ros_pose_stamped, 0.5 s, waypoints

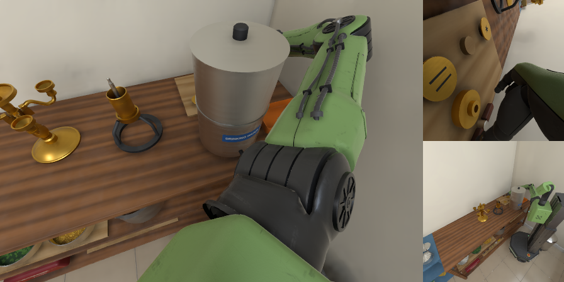R 470 -655 72, 54 -39 -74, 58 82 0, 56, tips 15 -1 124, 15 95 126, 6 43 74, -10 40 66. Base. Camera 95 -56 541, 35 -44 -83, -78 -63 0
pose: {position: {x: 0.4699, y: -0.6549, z: 0.0718}, orientation: {x: 0.283, y: 0.890, z: -0.111, w: 0.341}}
gripper: {position: 0.0558}
thumb: {thumb_x: 0.0152, thumb_y: -0.0015, thumb_z: 0.1244}
index: {index_x: 0.0151, index_y: 0.0955, index_z: 0.1258}
middle: {middle_x: 0.0065, middle_y: 0.0432, middle_z: 0.0743}
ring: {ring_x: -0.0101, ring_y: 0.0398, ring_z: 0.0659}
base: {forward: 0.0000, left: 0.0000, turn_left: 0.000}

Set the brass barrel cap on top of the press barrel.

pose: {position: {x: 0.4709, y: -0.6537, z: 0.0406}, orientation: {x: 0.331, y: 0.873, z: -0.128, w: 0.334}}
gripper: {position: 0.0556}
thumb: {thumb_x: 0.0152, thumb_y: -0.0014, thumb_z: 0.1244}
index: {index_x: 0.0151, index_y: 0.0956, index_z: 0.1258}
middle: {middle_x: 0.0064, middle_y: 0.0435, middle_z: 0.0736}
ring: {ring_x: -0.0101, ring_y: 0.0398, ring_z: 0.0660}
base: {forward: 0.0001, left: 0.0000, turn_left: 0.001}
